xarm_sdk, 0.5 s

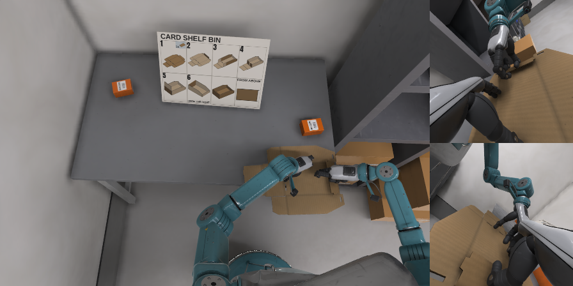R 485 -140 22, 3 37 -93, 9 92 38, 26, tips 16 19 106, 16 77 107, 6 44 75. L 506 -47 15, 0 -4 -100, -61 79 -4, 96, tips 15 12 123, 21 -106 124, 4 -106 125. Base. Camera 141 238 1167, 37 4 -93, 9 -100 -1
right.set_servo_cartesian([485.1, -140.4, 21.7, 158.0, 0.0, 174.6])
right.set_gripper_position(233)
right.move_thumb(15.6, 18.7, 105.8)
right.move_index(16.3, 76.5, 107.1)
right.move_middle(6.1, 43.6, 74.7)
left.set_servo_cartesian([506.2, -46.8, 15.2, -178.0, -1.5, -142.2])
left.set_gripper_position(850)
left.move_thumb(15.3, 11.7, 122.6)
left.move_index(20.9, -106.0, 124.0)
left.move_middle(3.8, -106.4, 125.3)
base.move(0.0, 0.0, 0.0)

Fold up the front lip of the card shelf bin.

right.set_servo_cartesian([485.1, -136.7, 14.0, 158.1, 0.1, 174.5])
right.set_gripper_position(245)
right.move_thumb(16.6, 16.2, 106.0)
right.move_index(16.3, 76.7, 107.2)
right.move_middle(6.1, 42.8, 74.2)
left.set_servo_cartesian([504.8, -45.9, 7.1, -179.3, -1.9, -142.3])
left.move_thumb(15.4, 6.5, 123.4)
left.move_index(20.8, -106.2, 123.9)
left.move_middle(5.5, -110.2, 125.2)
base.move(0.0, 0.1, 0.0)
